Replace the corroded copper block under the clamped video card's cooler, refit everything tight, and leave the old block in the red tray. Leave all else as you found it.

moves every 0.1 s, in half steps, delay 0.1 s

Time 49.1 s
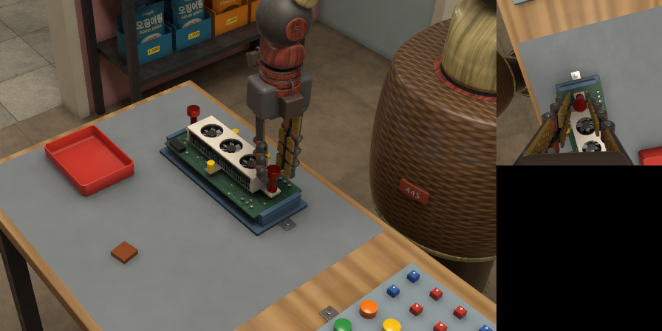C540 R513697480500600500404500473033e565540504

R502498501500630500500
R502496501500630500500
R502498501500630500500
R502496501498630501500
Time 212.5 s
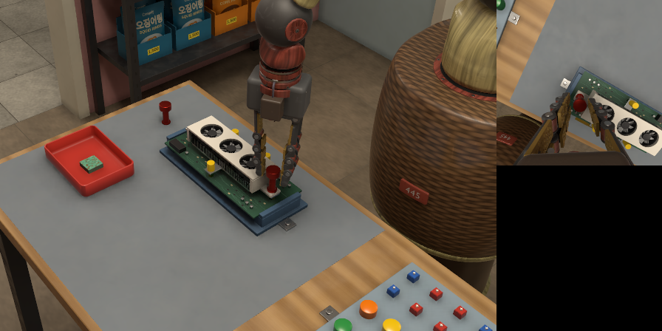C540 R513697480500600500402500522033e565540504

R502496501500422500500
hold
hold
R502498499500500500500
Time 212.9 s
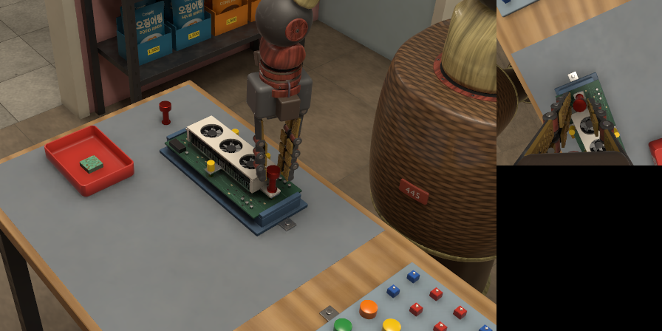C540 R513697480500600500406500466028e565540504

hold
hold
hold
R502498501500508500500
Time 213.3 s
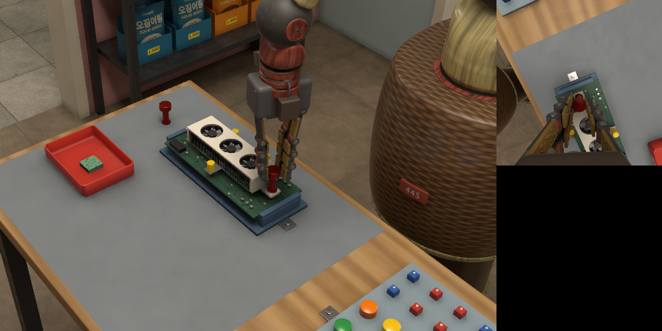C540 R513697480500600500406500466023e565540504

R502498501500548500500
R502498501500594500500
R504498501500620500500
R502498501500624500500
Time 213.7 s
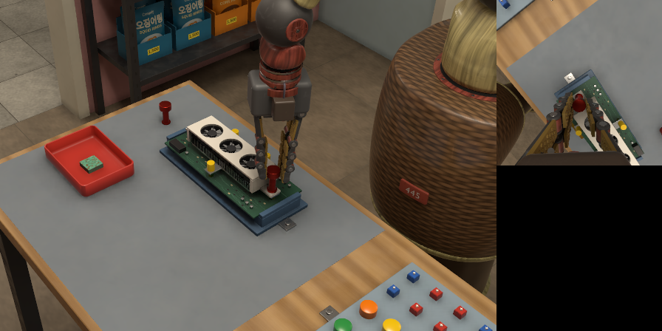C540 R513697480500600500400500497023e565540504

R502498501500624500500
R502498501498624501500
R502498501498626501500
R502498501498626501500
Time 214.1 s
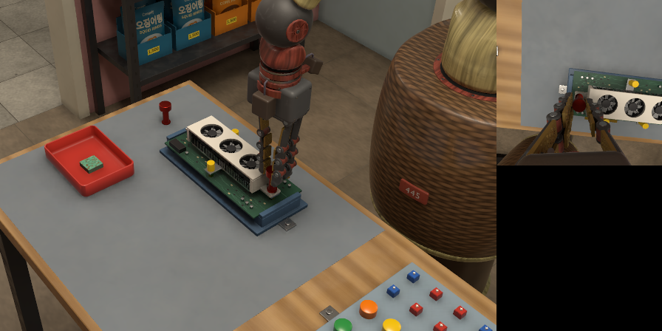C540 R513697480500600500432500574023e565540503

R502498501500626500500
R502498501498624501500
R502498501498624501500
R502498501498626501500
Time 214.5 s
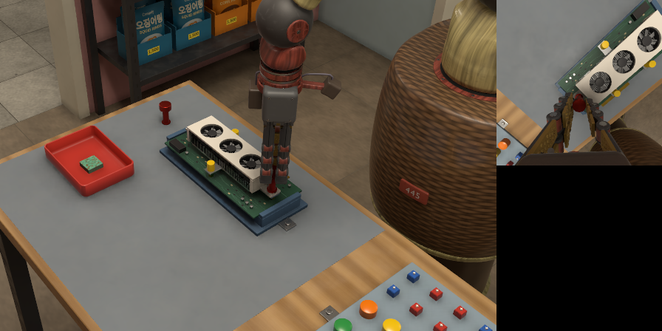C540 R513697480500600501513499599023e565540503

R502498501498626501500
R502498501498626501500
R502498501498624501500
R502498501498624501500
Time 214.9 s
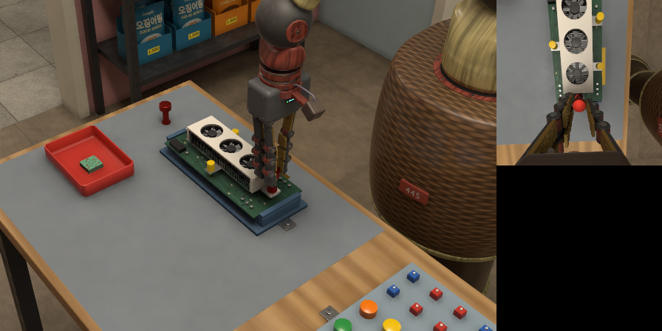C540 R513697480500600501589499545023e565540503

R502498501498626501500
R502498501501626502500
R502498501500624500500
R502498501500616500500
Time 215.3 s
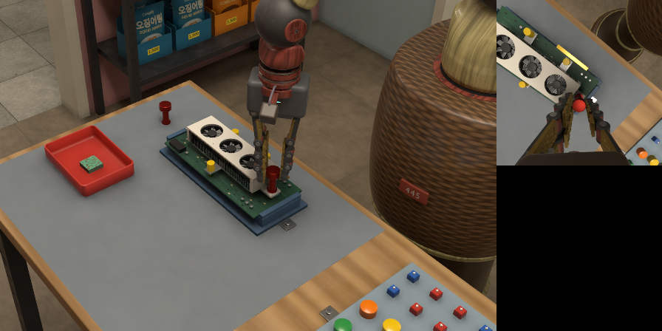C540 R513697480500600500596500471023e565540504

R502498501500578500500
hold
R502498501500506500500
hold
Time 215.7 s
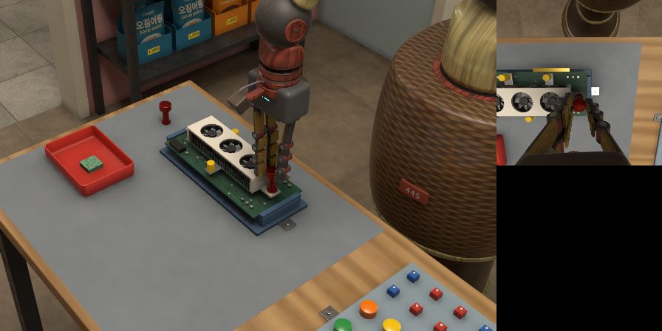C540 R513697480500600500566500425023e565540503

hold
R502498501500500500519
hold
hold
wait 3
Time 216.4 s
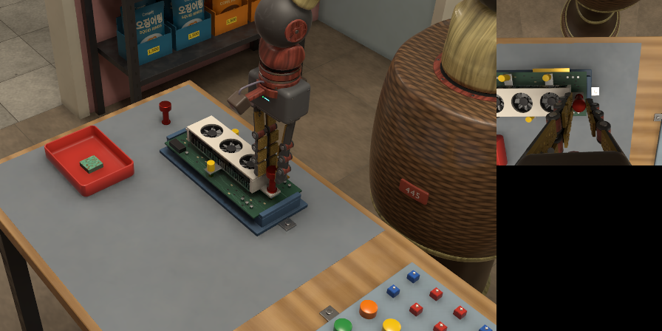C540 R513697480500600500566500425026e565540503

hold
hold
R502484501
R502460501
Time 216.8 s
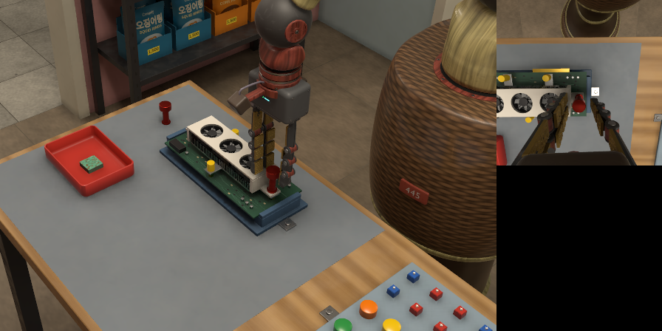C540 R513697480501600500566500425042e566540504

R494446510501484502500
R480452526501456502500
R465470547500428500500
R448484566499408498500
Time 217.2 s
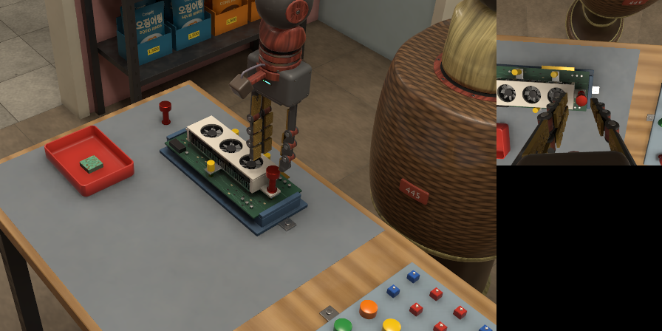C540 R512690482499600500575501434042e570536507

R436492577502396499500
R436496584502392499500
R436498584502390501500
R436498586501390502500
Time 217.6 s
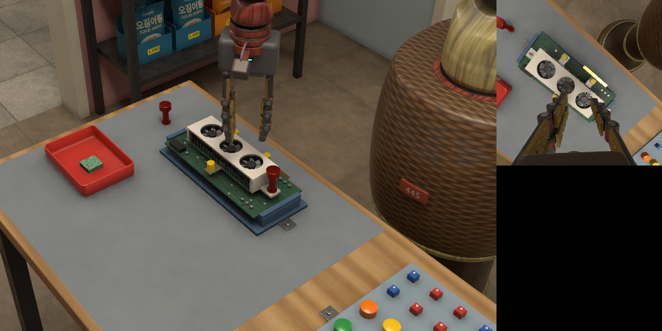C540 R498688498501600499600499505042e563538514

R436498584502390501500
R436496584502392501500
R437496581502390501500
R438498583502388501500
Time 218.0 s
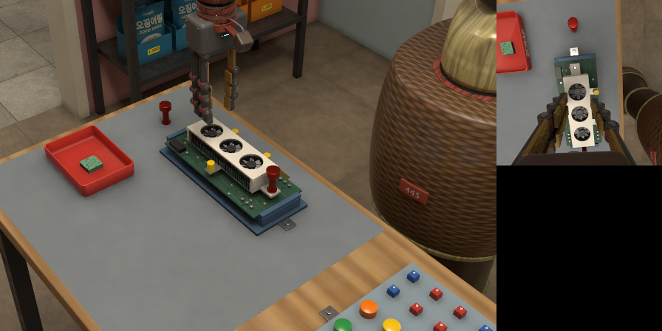C540 R485688515501600499569500572042e554541521

R434500584502386501500
R434508584502386501500
R436520584502386501500
R444536575501384502500
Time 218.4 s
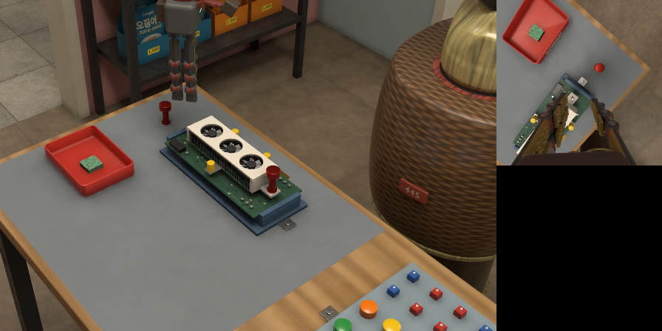C540 R472689532501600499498501600042e545547529

R453554563501382502500
R468562542502390501500
R485556521502406501500
R497536505501434504500
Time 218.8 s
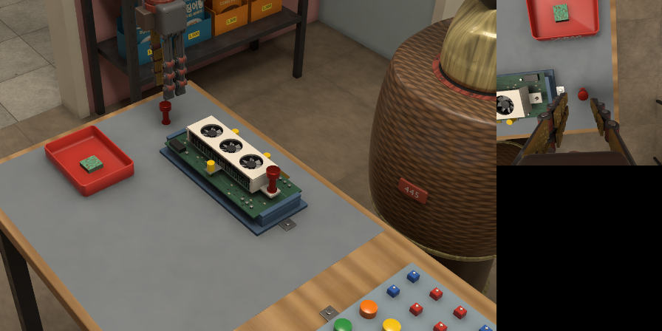C540 R463699543501600499435501576042e536555533

R504514499501468504500
R504500499
hold
hold
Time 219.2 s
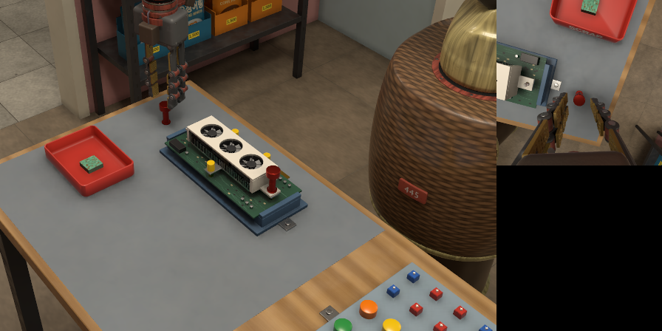C540 R462704544500600500415500553042e534558534

R502498499500500500500
hold
R504506499
R504520499
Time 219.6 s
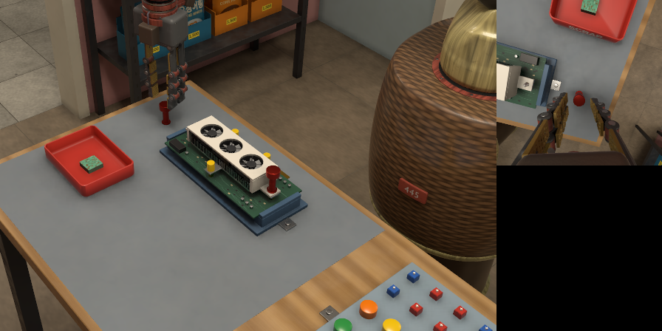C540 R462704544500600500415500553042e534558534

R502530501
R501526502
R502514501
R506504498
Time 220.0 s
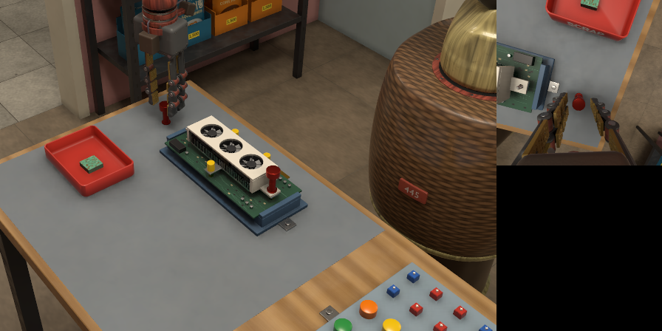C540 R462709544500600500415500553042e531561534

hold
hold
R502496499500500500471
hold
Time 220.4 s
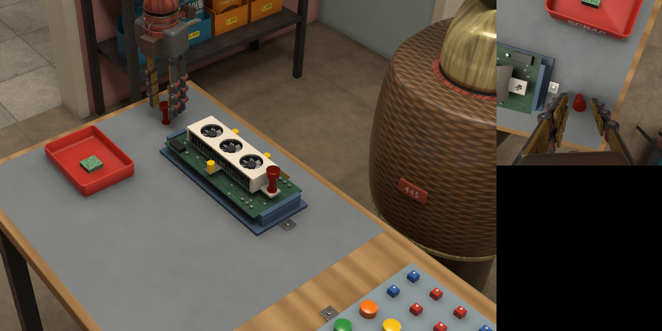C540 R462710544500600500415500553042e531561534

hold
hold
hold
hold
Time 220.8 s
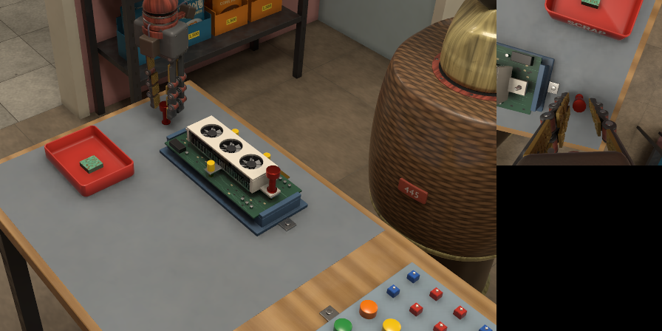C540 R462710544500600500415500553029e531561534

hold
hold
R502496501
hold
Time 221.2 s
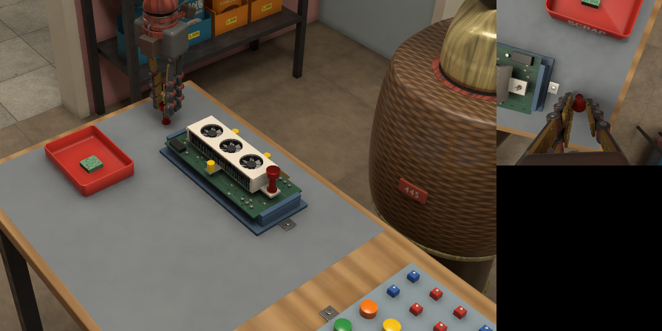C540 R462710544500600500415500553023e531561534

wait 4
R504496499
hold
hold
R502496499
hold
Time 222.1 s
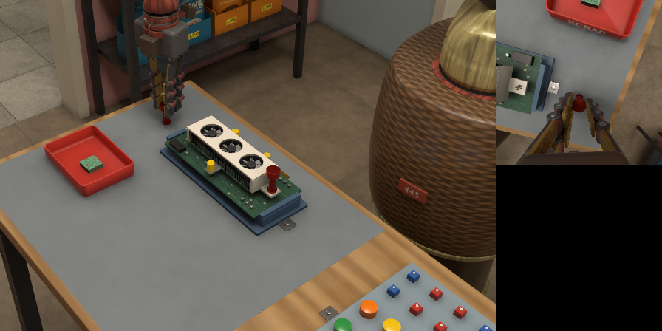C540 R462710544500600500415500553023e531561534

hold
R504484499
R504468499500494500500
R503440497500464500500
R509422494500430500500
